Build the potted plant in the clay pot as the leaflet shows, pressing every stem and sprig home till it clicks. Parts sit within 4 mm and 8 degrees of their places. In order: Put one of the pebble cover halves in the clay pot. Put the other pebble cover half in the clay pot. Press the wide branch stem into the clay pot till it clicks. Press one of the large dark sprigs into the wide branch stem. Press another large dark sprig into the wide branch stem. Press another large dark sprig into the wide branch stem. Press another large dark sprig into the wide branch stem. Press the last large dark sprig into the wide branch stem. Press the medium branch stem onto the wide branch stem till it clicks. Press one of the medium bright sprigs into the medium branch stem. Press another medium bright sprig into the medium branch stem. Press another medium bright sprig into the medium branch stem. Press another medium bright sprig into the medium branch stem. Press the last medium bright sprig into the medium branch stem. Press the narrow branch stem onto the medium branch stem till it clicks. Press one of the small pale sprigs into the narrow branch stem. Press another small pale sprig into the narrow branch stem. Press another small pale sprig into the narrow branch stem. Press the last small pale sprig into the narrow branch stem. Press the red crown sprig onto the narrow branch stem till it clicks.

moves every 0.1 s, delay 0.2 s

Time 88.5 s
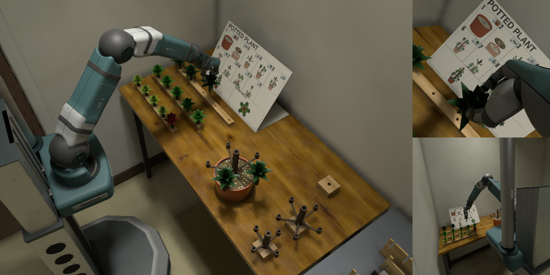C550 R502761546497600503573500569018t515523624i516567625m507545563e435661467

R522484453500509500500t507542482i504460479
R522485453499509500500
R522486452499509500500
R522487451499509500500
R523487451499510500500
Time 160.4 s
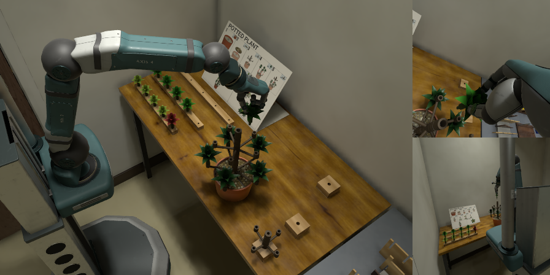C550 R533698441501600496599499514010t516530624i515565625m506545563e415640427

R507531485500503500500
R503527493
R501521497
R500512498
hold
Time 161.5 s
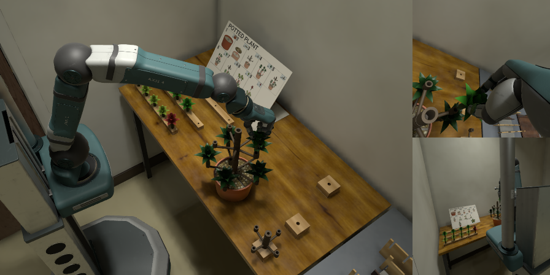C550 R537715432502600495600498509010t516530624i515565625m506545563e422641425

R501505500499499500500
R500506500
R499506500
R500506500
hold
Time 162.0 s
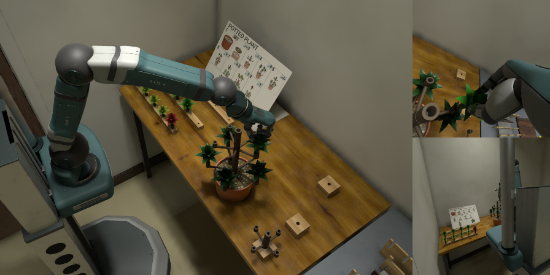C550 R538717432503600493599498512010t516530624i515565625m506545563e423642425

R500501500
hold
R500500500
R500501500
R500504500499498500500
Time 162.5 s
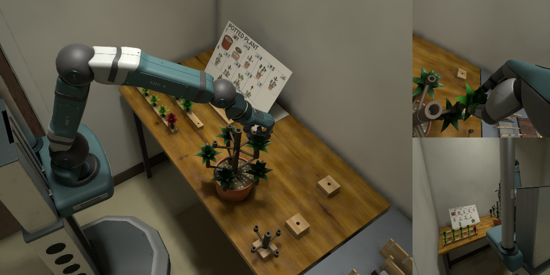C550 R538719432503600493599498512010t516530624i515565625m506545563e423642425

R500506500498497500500
R500507500
R500507500
R500507500
R500509500
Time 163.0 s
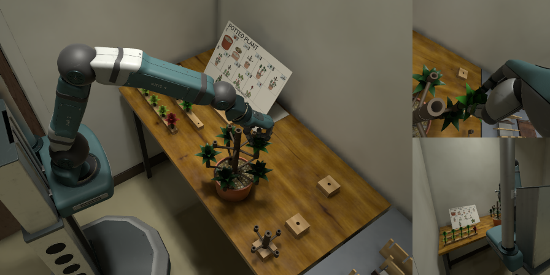C550 R538721432503600491599498515010t516530624i515565625m506545563e424642425

R500512500
R500514500
hold
hold
R501507500
R501502500
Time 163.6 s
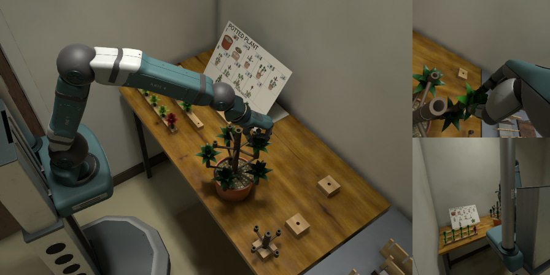C550 R537722432504600491599497515010t516530623i515565625m506545563e424642425

R500499500
R500497500
R500497500
hold
hold
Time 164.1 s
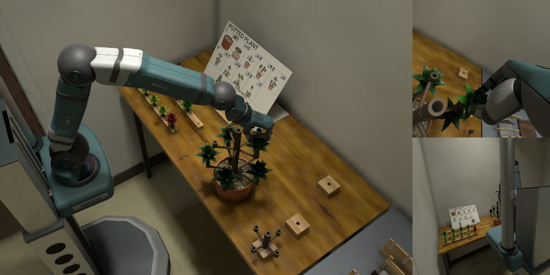C550 R537721432503600491599498515010t516530623i515565625m506545563e424642425

Rt502521493i504479493
Rt500501500i500499500
Rt500498500i500502500
R500498500t499497500i499504500
Rt500489500i500510500m500499503
Rt499488500i500512500m500499506
Rt499491500i500507500
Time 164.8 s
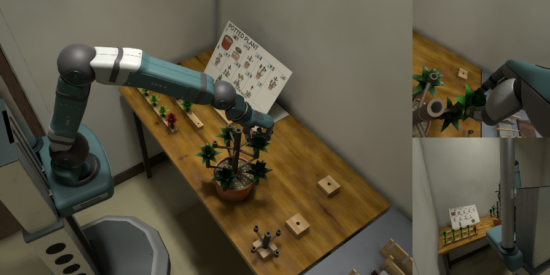C550 R538721432503600491599498515017t516525624i515569625m506545563e424642425

Rt499498500i500501500m500500506
Ri500498500m500500505
Rm500499505
hold
hold
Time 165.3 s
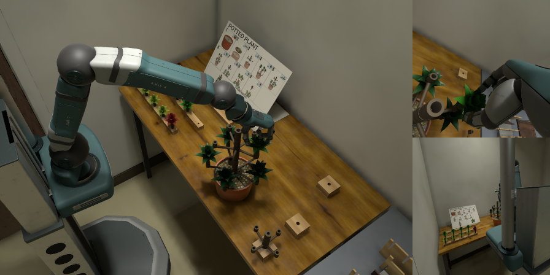C550 R538721432503600491599498515029t515516624i515577625m506544572e424642425

R500487500t500496500i500504500
R500474501
R497471505500499500500
R493476511500497500500
R488486521500495500500
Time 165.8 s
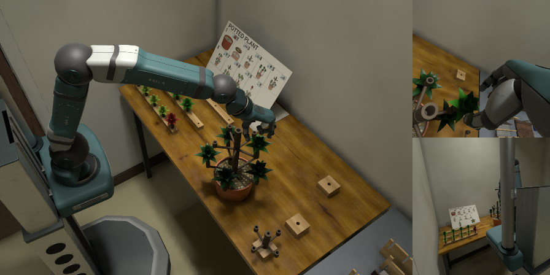C550 R537714432503600491599498515033t515514624i515580625m506543574e422642425

R483495530500493500500
R479505538500492500500
R476512543500490500500
R475517545500490501500
R475519546500490501500
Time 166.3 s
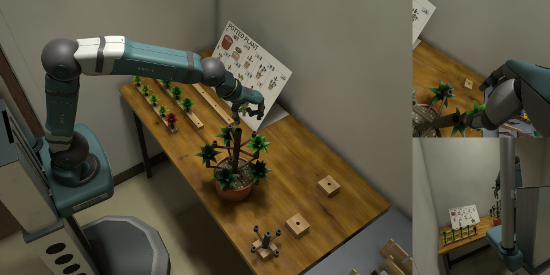C550 R529710446505600491596498527034t515513624i515580625m506543574e415639427

R475522546500489501500
R475524546500489500500
R475525545500489500500
R475526545500489501500
R475528545500489501500
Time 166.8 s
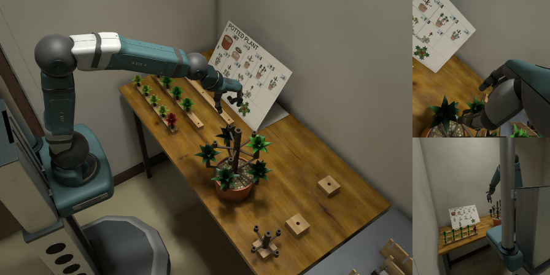C550 R516722469506599491589499546034t515513624i515580625m506543574e411639429

R475528544500489500500
R475528543501490500500
R476529543501490500500
R476530543500490501500
R476531543500489501500
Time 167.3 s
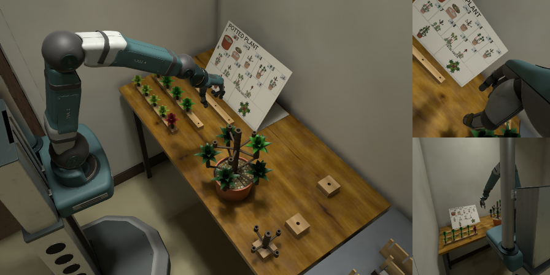C550 R503737492507599492578499563034t515513624i515580625m506543574e413640435

R476532542500490500500
R476532541501490500500
R476532541500490500500
R476532541500490500500
R477532539501491500500
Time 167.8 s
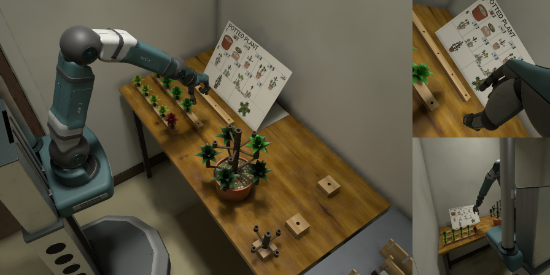C550 R491753513508599493564500576034t515513624i515580625m506543574e420644446

R479530537501492500500
R481527532500493500500
R483523528500494500500
R487518522501495500500
R490514517501497500500
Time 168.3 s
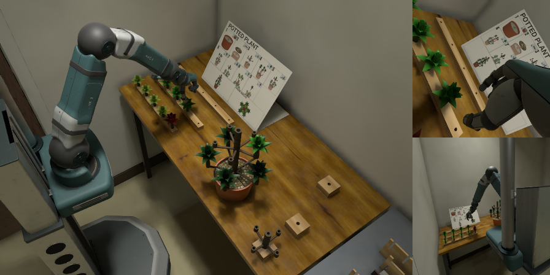C550 R480769531509599494552501586034t515513624i515580625m506543574e425651460

R494508510501498500500
hold
hold
R499500500
R499502500
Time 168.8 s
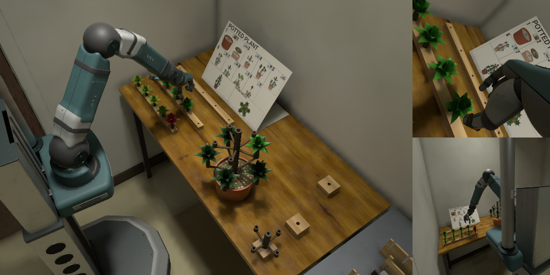C550 R477774537509599495548500588034t515513624i515580625m506543574e427655466

R499508500
R499514500
R500517501
R500518500
R500515500
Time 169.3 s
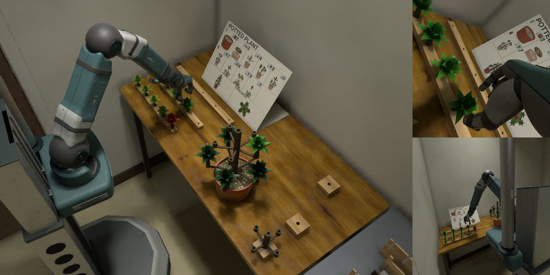C550 R476778537509599495548500588034t515513624i515580625m506543574e428657468

R500512500
R500506500
hold
hold
Rt500506500i500495500
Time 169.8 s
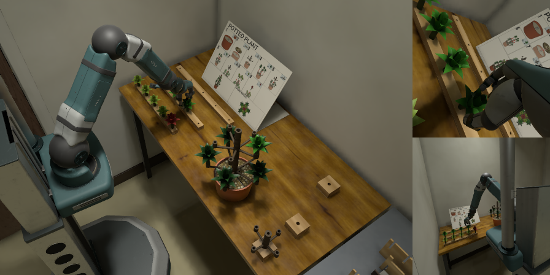C550 R476785537509599495548500588034t515513624i515580625m506543574e430660471

hold
Ri500495500
Rt500504500i500495500
Rt500503500i500495500
Rt500503500i500495500
Rt500504500i500495500
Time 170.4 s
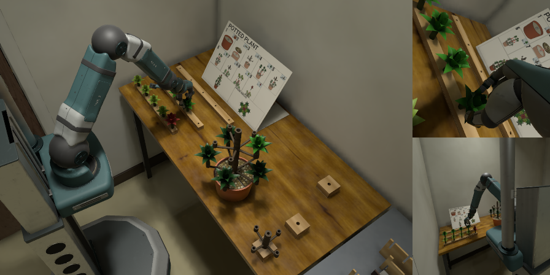C550 R476784537509599495548500588025t515519624i515574625m506543574e430660471

Ri500495500
Rt500504500i500495500
Rt500504500i500495500
Rt500504500i500495500
Rt500506499i501493498
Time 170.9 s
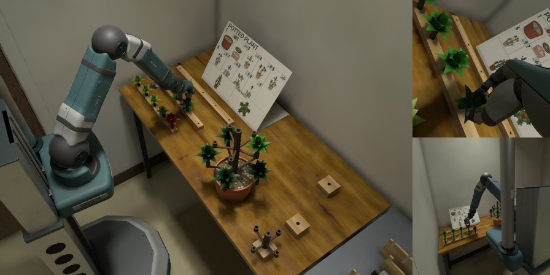C550 R476784537509599495548500588016t515524624i515567626m506543574e430660471

Rt501518495i503482494m500500497
Rt503529490i505472488
Rt503532487i505470486m500500497
Rt503532488i506469486m500500497
Rt502525492i505475490m500500497
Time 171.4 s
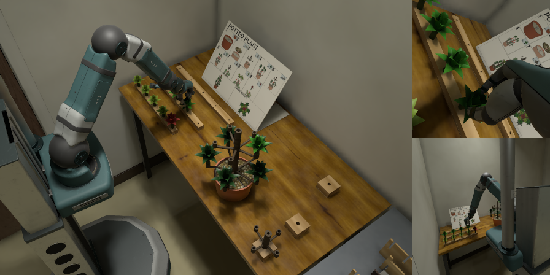C550 R476784537509599495548500588011t516527624i515563625m506543572e430660471

Rt501518494i503480493m500500497
Rm500500497
R500498500t505518494m500500497
R500489500
R501477499i503481493m500500497
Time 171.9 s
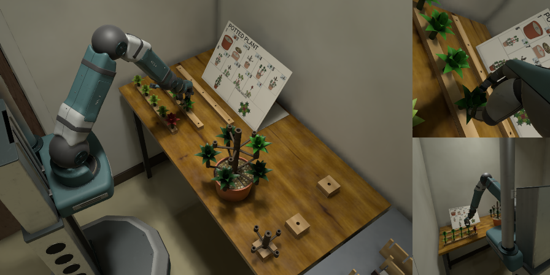C550 R476784538509599495548500588011t514527624i517563625m506543567e430660471

R502466494500501500500
R504460487500503500500
R508457478500505501500t502522493i504479492m500501499
R511456471500506501500t501522493
R512459466500507501500t502526491i505475490m500501499
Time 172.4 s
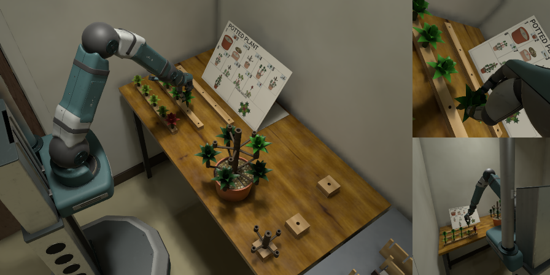C550 R477771535509599495550499587011t517527624i515563625m507543564e425653464

R514462462500508501500t503530489i505471487
R516464460500509501500t504533486i500467483
R517465458500510501500t508536484i496464480
R517466457500511501500t510540481i505460477
R517468456500512501500i507461478
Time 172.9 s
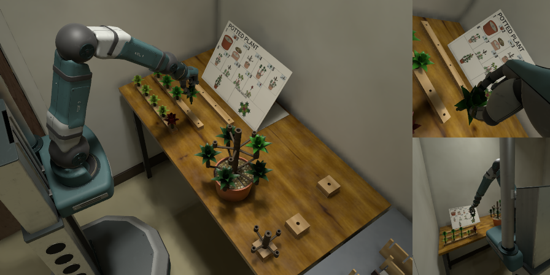C550 R484749517507600495562499579010t512529623i518563625m506545562e416642445

R518469455500512501500
R518470454500513501500
R518472453500513501500
R519473451500514501500
R519473451501514501500
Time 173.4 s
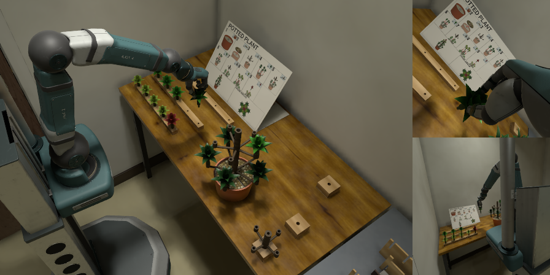C550 R492732495504600495577500564010t517528624i515563625m507545562e405638431

R519474450501514501500
R519476449501515501500
R520477448501515501500
R520479448500515500500
R520480446501515500500
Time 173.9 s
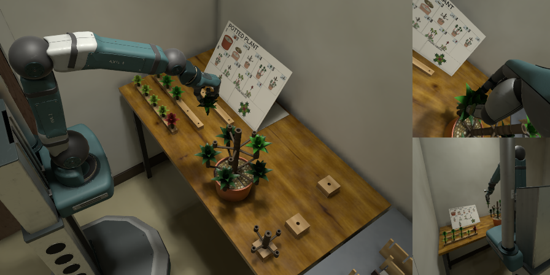C550 R500718470501600497591500541010t518528624i515563625m507545562e397637425

R520482445501515500500
R519486445500515500500
R519492447500514500500t503540480
R518497450500513500500
R515506457500511500500
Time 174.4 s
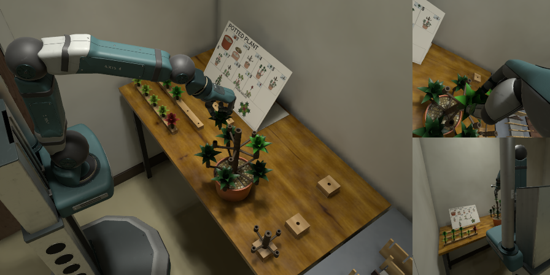C550 R510708444500600499599500515010t518529624i515563625m507545562e396637424

R511513466500508500500
R507517478
R503517487499502500500t502537482i508463480
R501511494t501533485i507466483
Rt500527490i505473488m500501499
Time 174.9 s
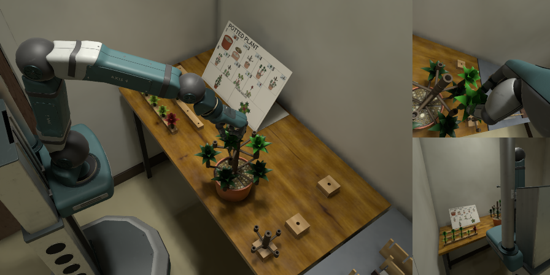C550 R517711426499600500600501498010t518529624i515563625m507545562e402637424

Rt500519494i504479493
Rt500518494i503481493
hold
R501502502497496499500
R501505504495492499500
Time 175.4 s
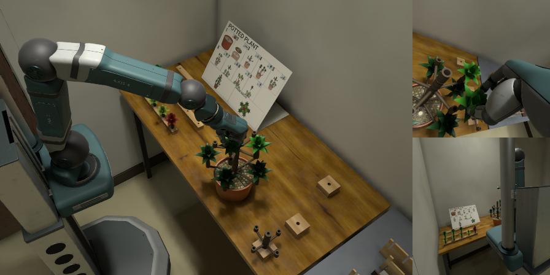C550 R517714424499600500600501497012t516528624i516563625m507546561e403638424

R501506505494491500500
R502506504495492500500
R501506503497495500500m500500501
R500506502
R500506501
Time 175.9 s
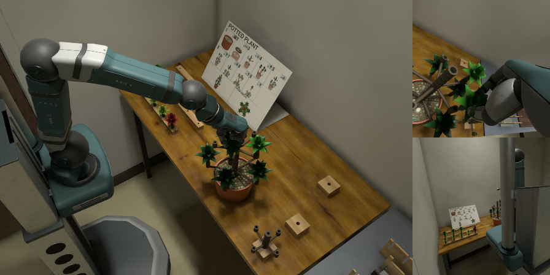C550 R518716425501600492600500509012t515527624i515563625m507546561e405638424

R500506500
R500505500t502522493i504479492
Rt502526491i504476490
Rt503530489i505472488
Rt503534486i506468485
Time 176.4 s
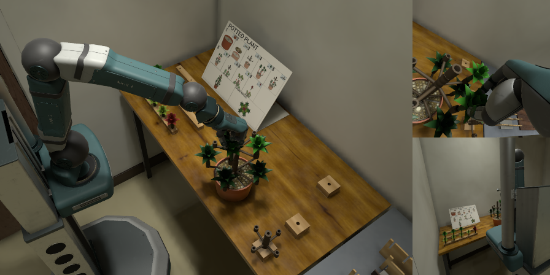C550 R518718426501600491599500511012t515527624i515563625m507546562e405638424

R500504500t505540481i508463480
R500499500t505542480i508462479
R500494500t505541480
R500490499t504539482i507465481
R500490499t503532487i506470486m500500499
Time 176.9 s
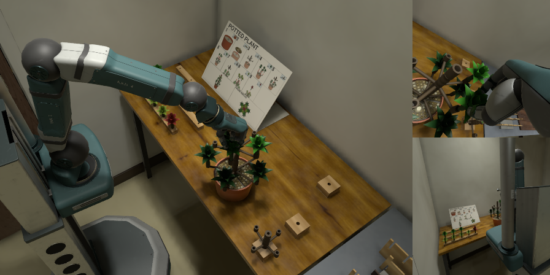C550 R518718426501600491599500511011t515528624i515562625m507546562e405638424

Rt502525492i504477491m500500498
Rt502519495i503482494m500500499
hold
Rm500500501
R500500500501501500500
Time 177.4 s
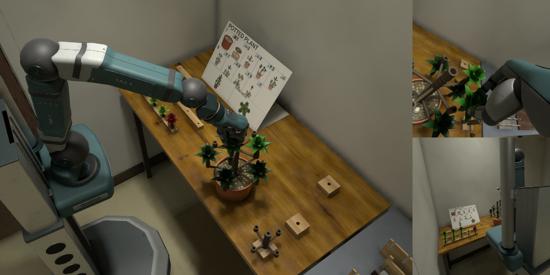C550 R518715426501600491599500511012t515527624i515563625m507546561e404638424

R500503501503505500500
R500506501506508500500
R500507500504506500500
R500507500
R500507500
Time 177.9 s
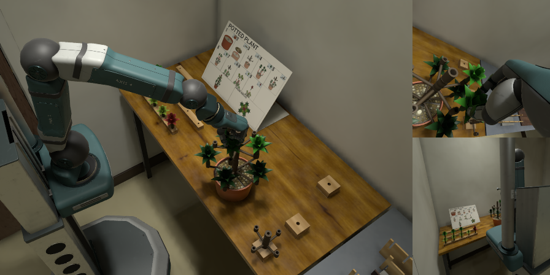C550 R518716426500600496600500504012t515527624i516563625m507546562e405638424

R500506500
R500504500
hold
hold
hold
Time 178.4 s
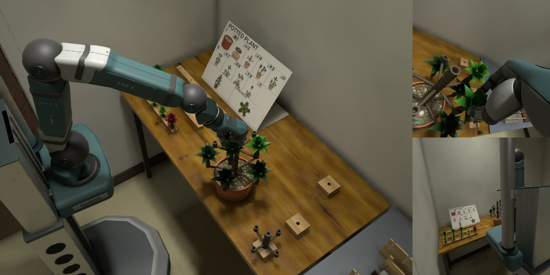C550 R518719426500600497600500502012t515527624i516563625m507546562e406638424

R500503499498497500500
R500506499496494500500
R500505500495492500500
R500502500495492499500
R500503500497495499500
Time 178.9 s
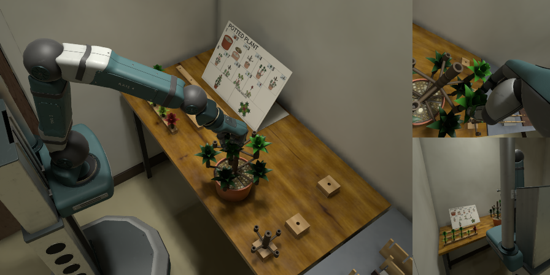C550 R518721426500600493600500508012t515527624i516563625m507546562e406638424

R500505500
R501508499t502522492i503480492m500500501
R501510499t503526490i504476490
R501512499t503530488i505471487
R501513499t504535486i506468484
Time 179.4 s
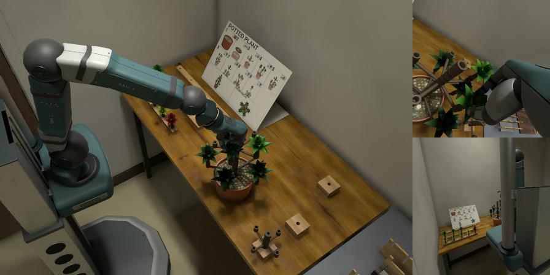C550 R518722426502599489599500514012t515527624i515562625m507545562e407638424

R500514500t504538483i507465481
Rt505542480i508462478
R501514500i508462478
hold
R501513499
R501507499
R501502499
R501498499
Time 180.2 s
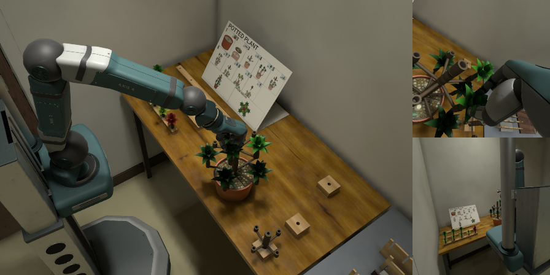C550 R518722426502599489599499514011t515527624i515562625m507546562e407638424

R500496499
hold
R500496499
R500496499500500500500
hold
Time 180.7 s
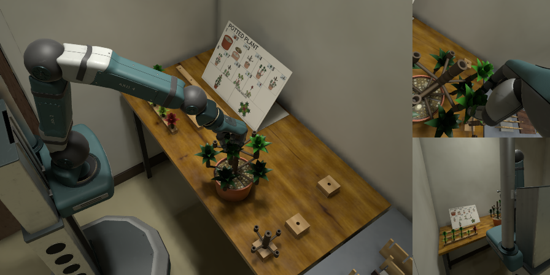C550 R518722426502599489599500514011t515528624i515562625m507546562e406638424

Rt504532488i506470486
Rt501511497i502489497
Rt500499500i500501500
Rt500497500i500503500
Rt500496500i500505500
Rt501491500i500512500m500498504
Ri500513500m500499506
Rt500495500i500508500m500500506
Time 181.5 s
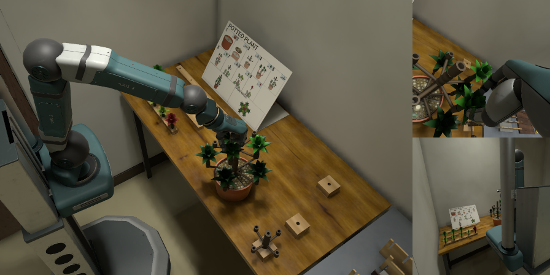C550 R518721426502599489599499514018t515523624i515566625m507546562e406638424

Rt500499500i500502500m500500506
Rt500501500i500499500m500500505
Rm500499504
Rt500501500
Rm500500502
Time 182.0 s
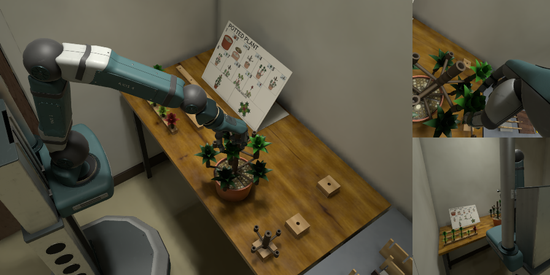C550 R518721426502599489599500514030t515516624i515577625m507544571e406638424

hold
hold
R500487500t500496500i500504500
R500474501
R497472506500499500500
R495478513500497500500
